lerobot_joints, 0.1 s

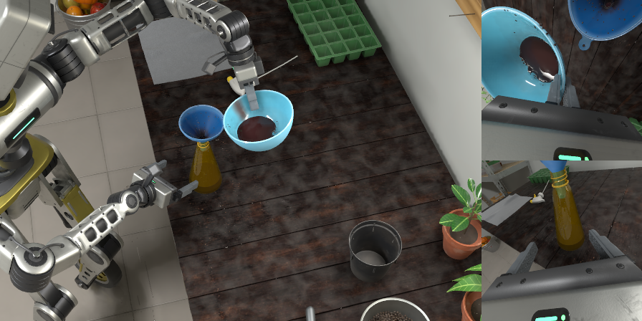R joints 78 10 -106 95 -146 10 -136, 390 208 108, 13 91 -40, 99 -14 1, 100. L joints 120 63 -102 83 -77 83 -117, 527 364 317, 37 -16 -91, -60 71 -37, 7. Torso joints 413. Camera 1106 -677 1638, -31 52 -79, 86 51 0
{"right_j1.pos": 78.2, "right_j2.pos": 9.9, "right_j3.pos": -106.2, "right_j4.pos": 95.2, "right_j5.pos": -146.5, "right_j6.pos": 9.7, "right_j7.pos": -135.6, "right_grip.pos": 91, "left_j1.pos": 120.2, "left_j2.pos": 62.6, "left_j3.pos": -101.8, "left_j4.pos": 83.1, "left_j5.pos": -76.9, "left_j6.pos": 82.7, "left_j7.pos": -117.2, "left_grip.pos": 7, "t1.pos": 412.9}

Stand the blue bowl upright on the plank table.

{"right_j1.pos": 73.6, "right_j2.pos": 14.5, "right_j3.pos": -102.2, "right_j4.pos": 105.1, "right_j5.pos": -150.8, "right_j6.pos": 17.0, "right_j7.pos": -136.0, "right_grip.pos": 91, "left_j1.pos": 117.9, "left_j2.pos": 59.1, "left_j3.pos": -102.7, "left_j4.pos": 82.2, "left_j5.pos": -79.4, "left_j6.pos": 78.5, "left_j7.pos": -105.8, "left_grip.pos": 0, "t1.pos": 413.0}
